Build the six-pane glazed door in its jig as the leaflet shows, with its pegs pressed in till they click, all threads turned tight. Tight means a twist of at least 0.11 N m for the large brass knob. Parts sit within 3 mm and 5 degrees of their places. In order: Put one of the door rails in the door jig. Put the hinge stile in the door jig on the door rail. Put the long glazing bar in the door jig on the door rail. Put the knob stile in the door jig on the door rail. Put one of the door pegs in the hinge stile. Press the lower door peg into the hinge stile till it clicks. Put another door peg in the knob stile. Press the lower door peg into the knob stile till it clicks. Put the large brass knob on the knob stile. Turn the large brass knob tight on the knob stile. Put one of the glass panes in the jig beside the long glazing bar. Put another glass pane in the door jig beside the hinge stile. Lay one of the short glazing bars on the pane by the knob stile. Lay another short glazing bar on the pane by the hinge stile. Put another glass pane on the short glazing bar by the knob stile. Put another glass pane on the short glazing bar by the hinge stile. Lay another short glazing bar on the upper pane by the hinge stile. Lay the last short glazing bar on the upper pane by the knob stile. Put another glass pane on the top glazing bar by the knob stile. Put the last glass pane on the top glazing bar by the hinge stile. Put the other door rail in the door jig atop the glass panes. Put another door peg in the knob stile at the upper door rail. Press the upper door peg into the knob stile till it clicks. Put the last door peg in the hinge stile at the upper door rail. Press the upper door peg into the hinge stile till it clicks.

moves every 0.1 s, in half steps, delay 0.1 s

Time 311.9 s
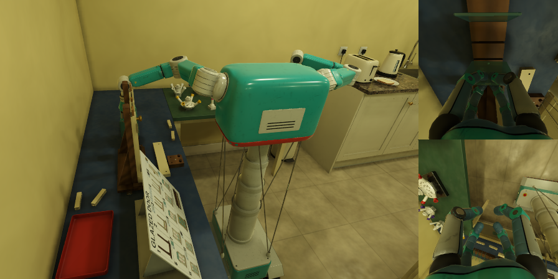C533 R622636617478595524459514410030t500478623i522500623m500522623r479500623e700598577 L406672541500600499549501587005t500509623i508500624m500490623r490500622e474597560

L499466502505528504500
L501458504507534504500e505470504
L502454507507538506500e509464507
Re500502500 L502450509505538505500
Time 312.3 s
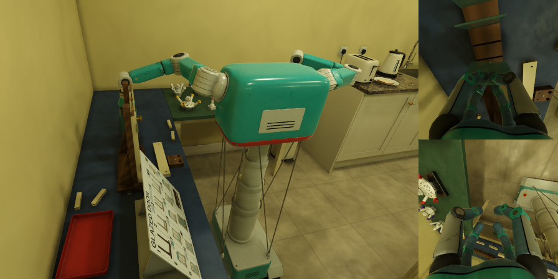C533 R622636617478595524459514410030t500478623i522500623m500522623r479500623e700598577 L406664542496600504568500574005t500509623i508500624m500490623r490500622e475591561

L504446507505538505500
L504438507505538505500
L509444505503538505500
L513436506505538505500
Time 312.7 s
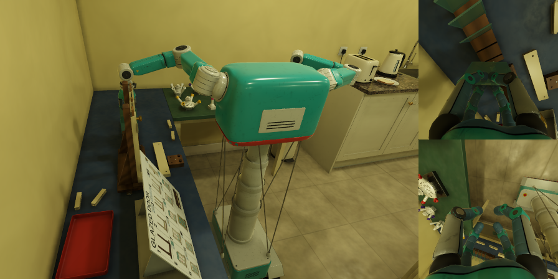C533 R622636617478595524459514410030t500478623i522500623m500522623r479500623e700597577 L407655544494600508584501555005t500509623i508500624m500490623r490500622e477585561

L516434502503538505500
L519428499500538506500
L522426496500538506500
L527422491501538504500
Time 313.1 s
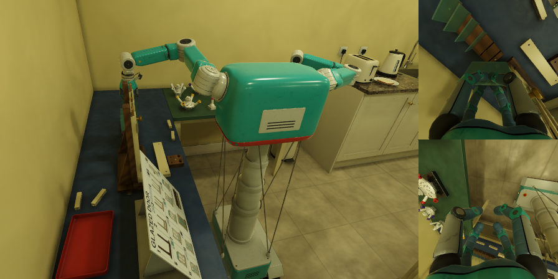C533 R622636617479595524459514410030t500478623i522500623m500522623r479500623e700597577 L410641545492599512596504529005t500509623i508500624m500490623r490500622e482576562

L530420488499538504500
L534416482498538506500
L537408479496540505500e534442491
L540404474495538503500e535434485
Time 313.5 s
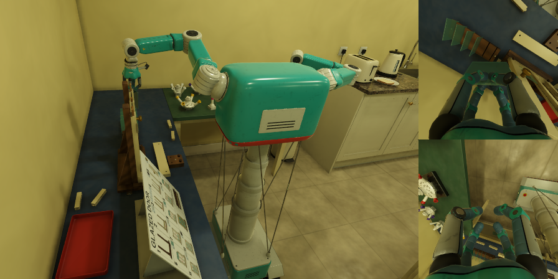C533 R622636617479595524459514410030t500478623i522500623m500522623r479500623e700597577 L417622542492599514600509496005t500509623i508500624m500490623r490500622e490563561

L543400471495538503500e536438483
L544400469494538500500e536442481
L544398469492536500500i490500494m500509496r507500497e536442477
L542400468490536499500e532444474
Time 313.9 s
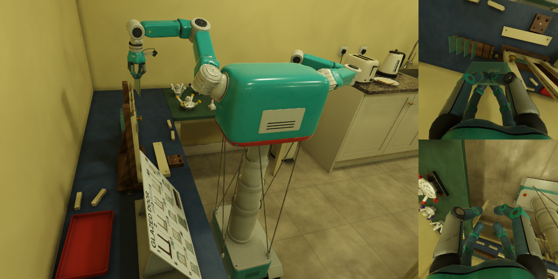C533 R622636617479595524459514410030t500478623i522500623m500522623r479500623e700598577 L425604537493599513595510471005t500509623i508500624m500490623r490500622e496553558

L538402469488536497500
L530418475489532495500
L520440481489528495500
L511464489489522495500
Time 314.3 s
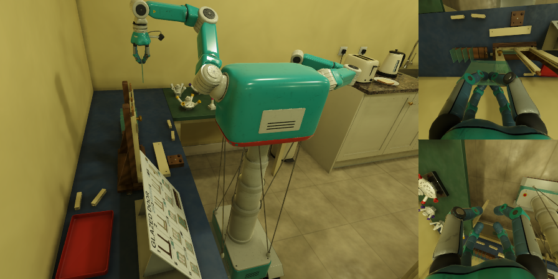C533 R622636617478595524459514410030t500478623i522500623m500522623r479500623e700598577 L434583531498600505583505444005t500509623i508500623m500490623r490500623e503540552

L505482495493516496500
L501494498497508497500
hold
hold
